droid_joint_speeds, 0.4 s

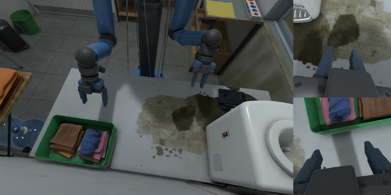R joints -6 12 114 -3 -101 6, 564 -172 945, 43 0 -90, 0 -100 0, 92. L joints 29 -15 142 15 -98 -23, 390 320 951, 53 0 -85, 0 -100 0, 36. Torso joints 673. Base. Camera 806 102 1540, -45 -5 -89, -15 99 2

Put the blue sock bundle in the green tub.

[-0.05, -0.59, 0.68, -0.05, 0.04, 0.04, 0.02, 0.00, 0.00, 0.00, 0.00, 0.00, 0.00, 0.61, 0.000, 0.000, 0.000, 0.000]
